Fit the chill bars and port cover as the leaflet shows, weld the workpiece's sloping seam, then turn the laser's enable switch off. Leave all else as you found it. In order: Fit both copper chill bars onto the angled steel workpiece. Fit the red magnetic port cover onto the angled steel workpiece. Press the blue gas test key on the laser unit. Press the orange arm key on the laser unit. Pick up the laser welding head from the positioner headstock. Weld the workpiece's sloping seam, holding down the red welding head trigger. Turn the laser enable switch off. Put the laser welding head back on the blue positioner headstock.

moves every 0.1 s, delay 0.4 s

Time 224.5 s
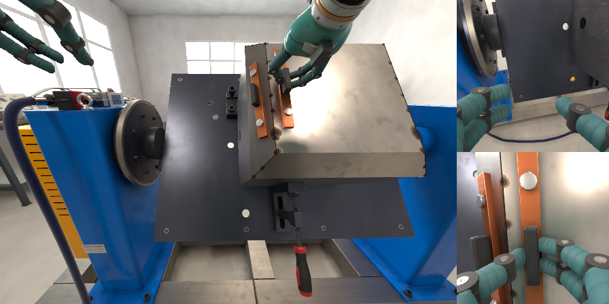C520 R535490347500545589600499501008t500487645i512512646m488512646e596429270 L441488314515571569598500479046t500532645i512469647m488469646e367455237 E500520

hold
hold
hold
hold
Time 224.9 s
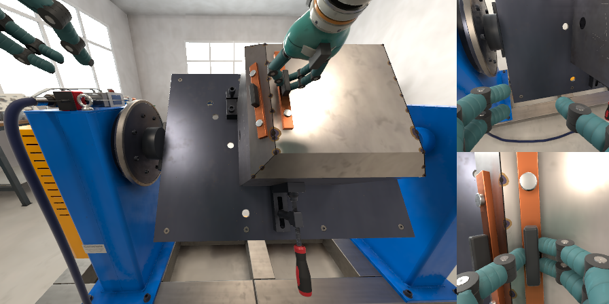C520 R535491347499545589600499501008t500486645i512512646m488512646e596429271 L441488314515571569598500479046t500532645i512469647m488469646e367455237 E500520

Rt500491500i500509500m500509500
Rt500481503i500513502m500513502
Rt500477504i500518504m500518504
R500502500t500477502i500518503m500518503
Rt500479500i500518502m500518502
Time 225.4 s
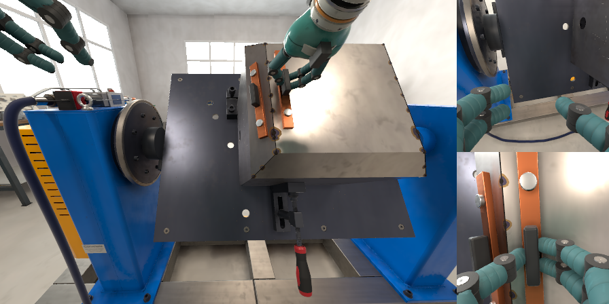C520 R535491347500545589600499501008t500486645i512512646m488512646e596429271 L441487314515571569598500479046t500532645i512469647m488469646e367455237 E500520

Rt500484500i500519501m500519501
Rt500490501i500519500m500519500
Rt500493500i500519498m500519498
Rt500493500i500515498m500516498
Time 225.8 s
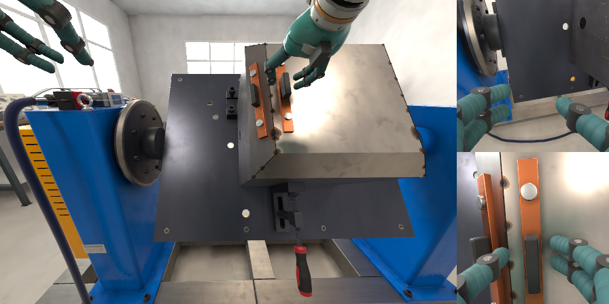C520 R535491347500545589600499501047t500464648i512529649m488529649e596429271 L441488314515571569598500479046t500532645i512469647m488469646e367455237 E500520

Rt500493500i500511499m500512499
Rt500494500i500507499m500508499
Rt500494500i500506500m500507499
R500499499t500500498i500500498m500501498
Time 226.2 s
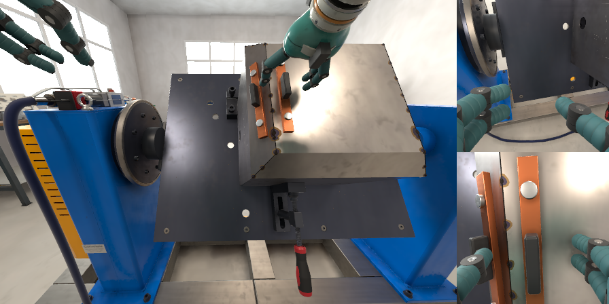C520 R535491347500545589600499501087t500447649i512551649m488551650e596429271 L441488314515571569598500479046t500532645i512469647m488469646e367455237 E500520

R500495493t500504497i500499499
R501490486t500503497m500498499
R502484477i500497499m500496499
R502481471499499500500t500500499m500495500
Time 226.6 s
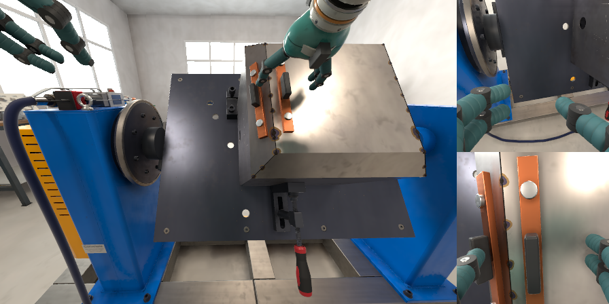C520 R535491347500545589600499501107t500439649i512563648m488564648e596429271 L441488314515571569598500479046t500532645i512469647m488469646e367455237 E500520

R505484469497498500500i500496500m500495500e514486479
R510491469494497500500t500502500i500495500m500495500e518489476
R515499470490496499500i500495500m500495500e525495474
R518503471488494499500t500502500i500495500m500495500e529499469 Le500498499
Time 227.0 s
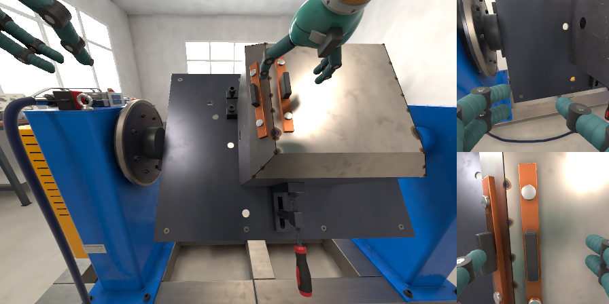C520 R535487341499545589600499501102t500442646i512561647m488562647e598427268 L441488314515571569598500479046t500532645i512469647m488469646e367455237 E500520

R521509471486493499500t500502500i500495500m500495500e530503467
R520510471486493499500t500503500i500495500m500495500
R515505476489494499500t500503500i500495500m500495500
R511506483491496499500t500503500i500495500m500494500
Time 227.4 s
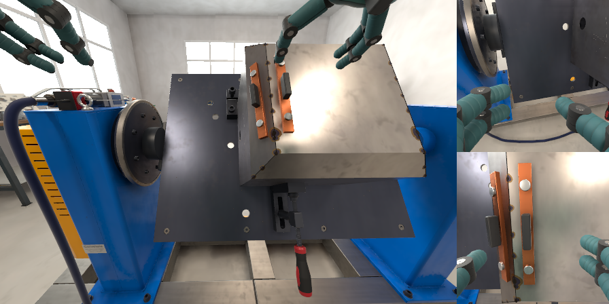C520 R539483327496553585600499505095t500443645i512555647m488556646e607423257 L441488314515570569598500479046t500532645i512469647m488469646e367455237 E500520

R506503492495498499500t500504500i500495500m500495500
R502501498t500504500i500495500m500495500
Rt500504500i500495500m500495500
Rt500504500i500495500m500495500
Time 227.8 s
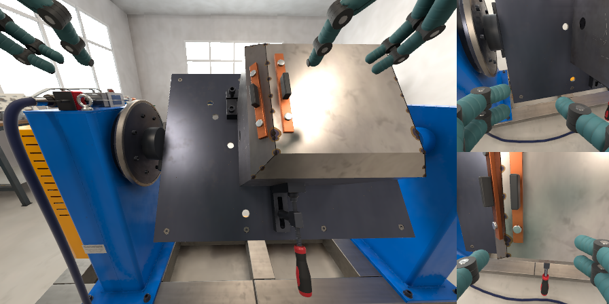C520 R547487315488568573599500516086t500446645i512550646m488550646e619425244 L441488314515571569598500479046t500532645i512469647m488469646e367455237 E500520

Rt500504500i500495500m500495500
Rt500504500i500495500m500495500
Rt500504500i500495500m500495500
R500500501t500505500i500495500m500495500
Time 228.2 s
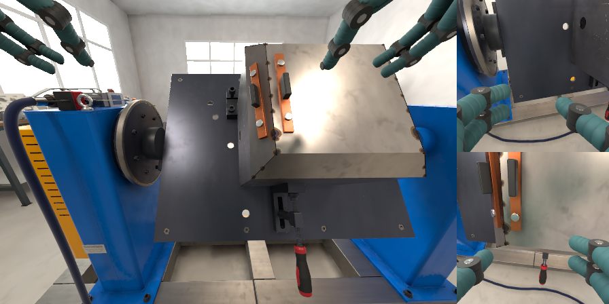C520 R548488313488571570598500518076t500451645i512544646m488544646e621426242 L441488314515571569598500479046t500532645i512469647m488469646e367455237 E500520

Rt500505500i500495500m500495500
Rt500505500i500495500m500495500
Rt500505500i500495500m500495500
Rt500505500i500495500m500495500
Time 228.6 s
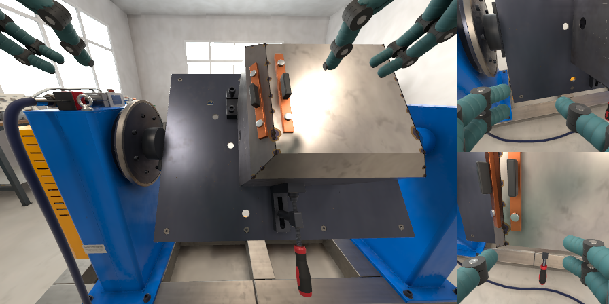C520 R548488313488571570598500517065t500455645i512538646m488538646e621426242 L441488314515571569598500479046t500532645i512469647m488469646e367455237 E500520

Rt500505500i500495500m500495500
Rt500505500i500495500m500495500
Rt500505500i500495500m500495500 B500501496
Rt500505500i500495500m500495500 B499503488
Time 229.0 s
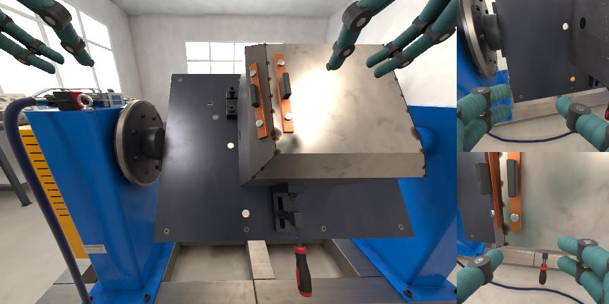C520 R548488313488571570598500517054t500461645i512533647m488532646e621426242 L441488314515571569598500479046t500532645i512469647m488469646e367455237 E500520

Rt500504500i500495500m500495500 B498505479
Rt500505500i500495500m500495500 B497508470
Rt500504500i500495500m500495500 B496510462
Rt500504500i500495500m500495500 B495512454
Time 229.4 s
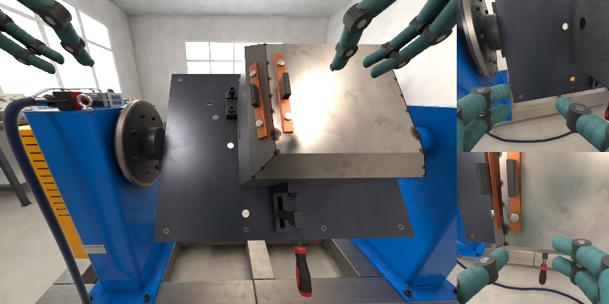C520 R548488313488571570598500517042t500467645i512527646m488527646e621426242 L441488314515571569598500479046t500532645i512469647m488469646e367455237 E500520

Rt500504500i500495500m500495500 B495514447
Rt500504500i500495500m500495500 B494516440
Rt500504500i500495500m500495500 B494517434
Rt500504500i500495500m500495500 B494519429
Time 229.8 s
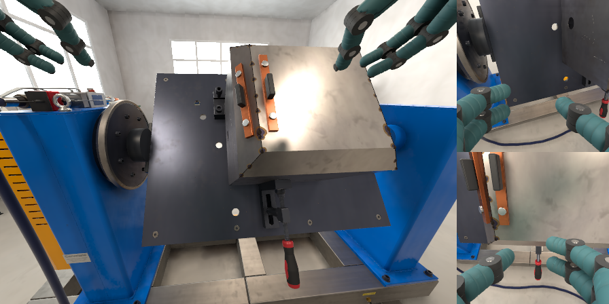C520 R548488313488571570598500517030t500473645i512521647m488521646e621426242 L441488314515571569598500479046t500532645i512469647m488469646e367455237 E500520

Rt500504500i500495500m500495500 B494520426
Rt500504500i500495500m500495500 B493521422
Rt500504500i500495500m500495500 B493521420
Rt500504500i500495500m500495500 B493521419
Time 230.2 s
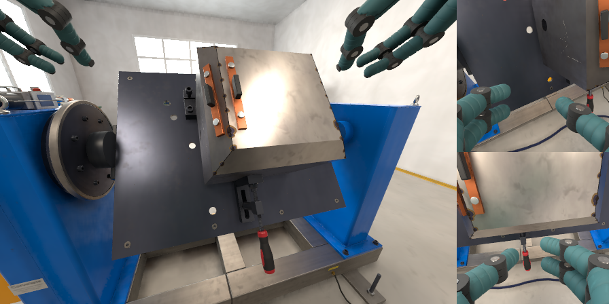C520 R548488313488571570598500518020t500478645i512515647m488515647e621426242 L441488314515571569598500479046t500532645i512469647m488469646e367455237 E500520

Rt500504500i500495500m500495500 B493521419
Rt500504500 B493521419
Rt500504500 B493521421
Rt500504500 B493520425
